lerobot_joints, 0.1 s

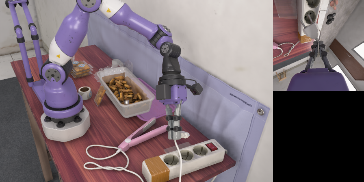R joints 36 24 104 48 37 -79, 171 -325 121, -30 -52 -80, 21 -85 48, 3. Camera -188 -721 565, 46 72 -52, 84 -54 0
{"j1.pos": 35.9, "j2.pos": 23.8, "j3.pos": 103.5, "j4.pos": 48.2, "j5.pos": 36.5, "j6.pos": -78.5, "grip.pos": 4}

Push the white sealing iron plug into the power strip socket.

{"j1.pos": 31.8, "j2.pos": 30.4, "j3.pos": 99.3, "j4.pos": 54.7, "j5.pos": 28.2, "j6.pos": -90.0, "grip.pos": 0}
